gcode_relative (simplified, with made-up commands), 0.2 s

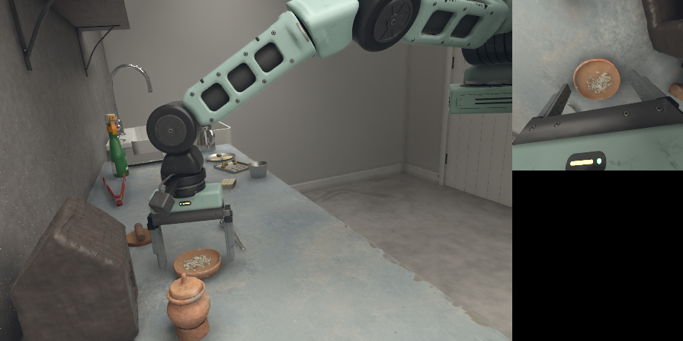R 683 371 25, 0 0 -100, 86 50 0, 106. Camera 334 765 316, 47 -84 -28, -88 -46 -9

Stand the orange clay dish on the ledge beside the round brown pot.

G91 G1 X-0.4 Y-0.3 Z-7.2
